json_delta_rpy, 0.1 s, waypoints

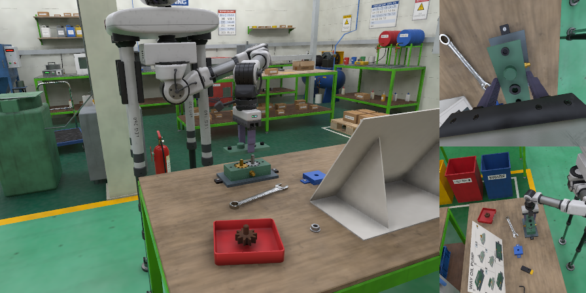R 595 148 109, 1 0 -100, -100 -1 -1, 56. Base. Camera 1435 -237 414, -90 31 -31, 34 94 -3

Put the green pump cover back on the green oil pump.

{"arm": {"position": {"x": -0.6, "y": 2.7, "z": -10.0}, "rotation": {"roll": 0.0, "pitch": 0.4, "yaw": -0.1}, "grip": 0.42}, "base": {"forward": 0.1, "left": -0.4, "turn_left": 0.0}}
